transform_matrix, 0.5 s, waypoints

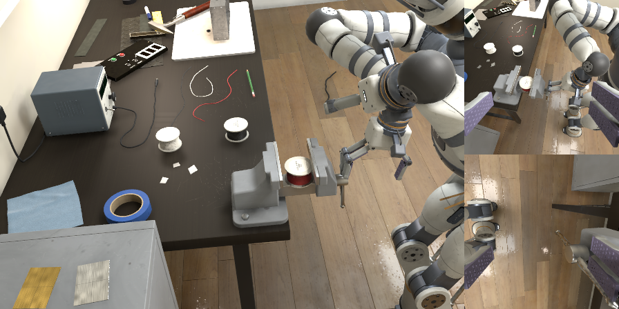R 251 64 818, 24 2 -97, 97 1 24, 119. L 322 224 1137, 12 -77 -63, -98 -17 3, 120. Camera 527 970 1639, 3 -78 -62, -99 4 -10
right matrix: -0.015 0.970 0.242 0.251 1.000 0.010 0.021 0.064 0.018 0.242 -0.970 0.818; gripper: 0.119
left matrix: 0.132 -0.984 0.117 0.322 -0.613 -0.174 -0.770 0.224 0.779 0.030 -0.627 1.137; gripper: 0.120

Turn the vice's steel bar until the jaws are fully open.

right matrix: -0.002 0.972 0.237 0.247 1.000 0.001 0.004 -0.023 0.003 0.237 -0.972 0.765; gripper: 0.120
left matrix: 0.132 -0.984 0.117 0.321 -0.616 -0.174 -0.768 0.223 0.777 0.029 -0.629 1.137
